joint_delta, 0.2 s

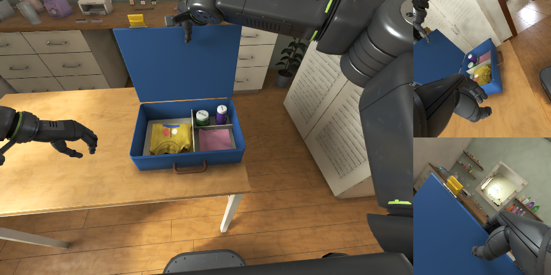R joints 110 19 -97 80 58 -52 61, 674 16 335, 40 12 -91, 87 26 42, 23, tips 12 22 105, 18 58 106, 4 57 106, -11 57 102, -23 58 91. L joints 83 89 -83 122 110 -59 -34, 403 295 162, 0 0 -100, -48 88 0, 16, tips 13 -25 104, 18 -53 105, 4 -54 105, -10 -54 102, -23 -56 92. Torso joints 678. Base. Camera 129 -4 542, 62 -5 -79, -8 -100 0

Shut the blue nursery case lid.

R504527503570466482545499t500500500i500498500m500500500r500500500l500500500 L500500500500500500500499t500500500i501500500m500500500r500500500l500499500 B500500500
